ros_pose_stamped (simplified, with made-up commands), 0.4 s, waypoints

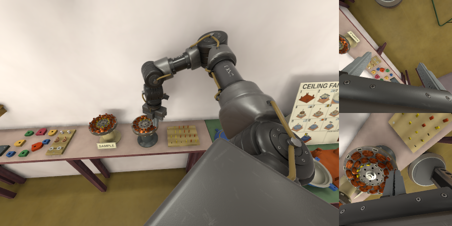R 486 -345 178, 3 1 -100, -95 -30 -3, 2. L 583 246 498, 0 0 -100, 0 100 0, 110. Base. Head -46 43. Camera 108 -60 694, 51 -53 -68, -72 -69 0
right_pose: {position: {x: 0.4865, y: -0.3446, z: 0.1778}, orientation: {x: -0.807, y: 0.590, z: -0.008, w: 0.014}}
right_gripper: {position: 0.0017}
left_pose: {position: {x: 0.5830, y: 0.2460, z: 0.4980}, orientation: {x: 0.000, y: -1.000, z: 0.000, w: 0.000}}
left_gripper: {position: 0.1100}
base: {forward: 0.0000, left: 0.0000, turn_left: 0.000}
head: {pan: -0.804, tilt: 0.752}

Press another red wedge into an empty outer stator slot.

right_pose: {position: {x: 0.4860, y: -0.3450, z: 0.1667}, orientation: {x: -0.807, y: 0.590, z: -0.023, w: 0.030}}
right_gripper: {position: 0.0027}
left_pose: {position: {x: 0.5830, y: 0.2458, z: 0.4981}, orientation: {x: 0.000, y: -1.000, z: 0.000, w: 0.000}}
base: {forward: -0.0003, left: 0.0000, turn_left: 0.000}
